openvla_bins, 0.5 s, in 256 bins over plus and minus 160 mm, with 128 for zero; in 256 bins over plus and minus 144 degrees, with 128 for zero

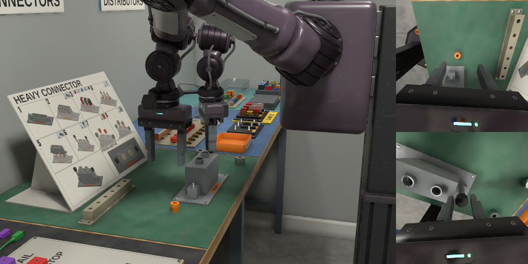R 34 34 1279, 1 96 26, -16 -26 95, 33. L -71 58 1059, 1 97 26, -93 -9 37, 63. Base. Camera 464, 0 -97 -26

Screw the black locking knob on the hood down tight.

127 128 128 128 80 115 78 128 128 128 128 128 128 146 128 128 128
